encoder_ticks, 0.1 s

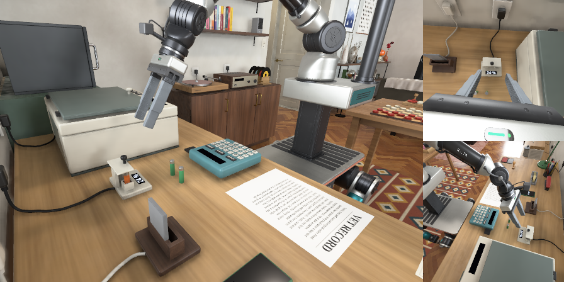R joints 26 51 32 84 -51 29 -143, 722 -70 181, 47 -6 -88, -12 -99 0, 70. Torso joints 215. Camera 940 474 358, -58 -72 -39, -78 62 2
2341,2624,2408,3002,1472,2379,420,70,215

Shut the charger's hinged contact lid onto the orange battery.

done
